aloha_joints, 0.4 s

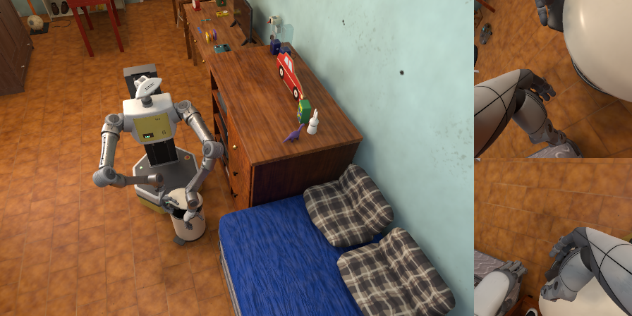R joints 81 30 -126 119 15 -60 -106, 529 16 479, 53 70 -48, 9 -61 -79, 60, tips 12 13 134, 25 88 136, 6 89 135, -11 89 131. L joints 85 33 -125 91 73 -25 -2, 638 137 412, 15 45 -88, -8 89 44, 74, tips 11 -6 134, 25 -96 135, 7 -96 136, -11 -97 132. Torso joints 414. Camera 1747 93 2315, -63 19 -76, 29 96 0
[1.487, 0.574, -2.182, 1.586, 1.267, -0.445, -0.031, 0.71, 0.011, -0.006, 0.134, 0.025, -0.096, 0.135, 0.007, -0.096, 0.136, -0.011, -0.097, 0.132, 1.420, 0.524, -2.198, 2.078, 0.259, -1.039, -1.850, 0.57, 0.012, 0.013, 0.134, 0.025, 0.088, 0.136, 0.006, 0.089, 0.135, -0.011, 0.089, 0.131, 0.414]

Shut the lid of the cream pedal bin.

[1.487, 0.573, -2.182, 1.586, 1.268, -0.445, -0.031, 0.71, 0.011, -0.006, 0.134, 0.025, -0.096, 0.135, 0.007, -0.095, 0.136, -0.011, -0.097, 0.132, 1.248, 0.505, -2.195, 1.877, 0.137, -0.986, -1.775, 0.57, 0.012, 0.013, 0.134, 0.025, 0.088, 0.136, 0.006, 0.089, 0.135, -0.011, 0.089, 0.131, 0.414]
